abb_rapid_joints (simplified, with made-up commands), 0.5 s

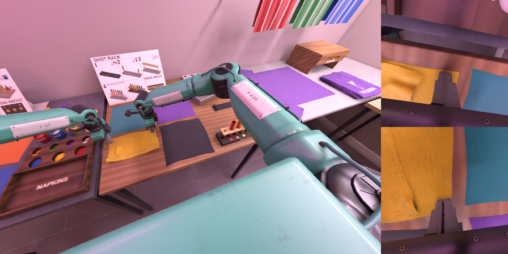R joints 89 8 -111 74 -84 67 -25, 637 25 834, -1 5 -100, 100 -1 -1, 2. L joints 97 38 -124 88 -81 59 -45, 640 254 834, 0 -4 -100, 100 0 0, 0. Torso joints 633. Base. Camera 128 -25 1419, 60 -22 -77, -35 -94 0
T_ROB_R: MoveAbsJ [88.6,8.4,-111.4,73.7,-83.7,66.5,-25.4], v10, fine, tool0;
T_ROB_R: g_MoveTo 1.7;
T_ROB_L: MoveAbsJ [97.0,37.7,-123.9,87.5,-80.8,59.0,-44.8], v10, fine, tool0;
T_ROB_L: g_MoveTo 0.0;
Set_torso [633.4];
Set_base [0.0,0.0,0.0];

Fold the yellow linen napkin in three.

T_ROB_R: MoveAbsJ [88.5,8.3,-111.5,73.7,-83.7,66.5,-25.4], v10, fine, tool0;
T_ROB_R: g_MoveTo 3.3;
T_ROB_L: MoveAbsJ [97.6,37.9,-123.6,87.8,-80.5,59.7,-44.8], v20, fine, tool0;
T_ROB_L: g_MoveTo 3.7;
Set_base [-0.2,0.0,0.0];
